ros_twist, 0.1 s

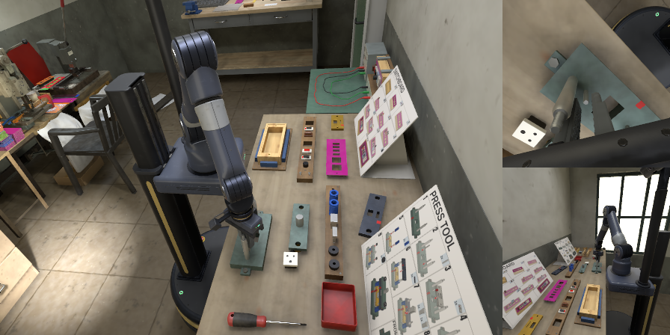R 266 -311 906, 0 0 -100, -86 51 0, 18. Base. Camera 481 -894 1680, -22 75 -62, 98 18 -12

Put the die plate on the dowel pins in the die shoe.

twist: {linear: {x: 0.007, y: 0.003, z: 0.212}, angular: {x: 0.00, y: 0.00, z: 0.00}}
gripper: {position: 0.018}
cmd_vel: {linear: {x: 0.000, y: 0.000}, angular: {z: 0.00}}
